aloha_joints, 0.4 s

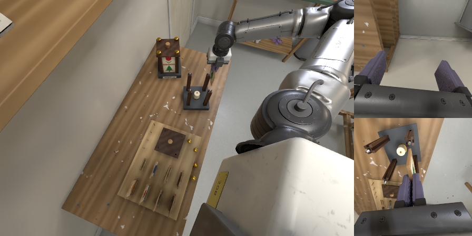R joints 77 109 -102 119 82 -67 -105, 249 -568 305, 0 0 -100, -89 -46 0, 4. L joints 76 101 -103 122 77 -66 23, 279 518 287, 0 0 -100, 0 100 0, 94. Torso joints 617. Base. Head -62 68. Camera 186 -50 860, 17 -33 -93, -89 -46 0
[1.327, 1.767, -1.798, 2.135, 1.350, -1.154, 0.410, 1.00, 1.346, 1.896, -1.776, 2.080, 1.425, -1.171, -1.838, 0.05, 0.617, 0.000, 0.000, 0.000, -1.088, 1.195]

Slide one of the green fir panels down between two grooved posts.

[1.327, 1.767, -1.798, 2.135, 1.350, -1.154, 0.409, 1.00, 1.325, 1.885, -1.809, 2.102, 1.332, -1.115, -1.762, 0.01, 0.617, 0.000, 0.000, 0.000, -1.088, 1.195]
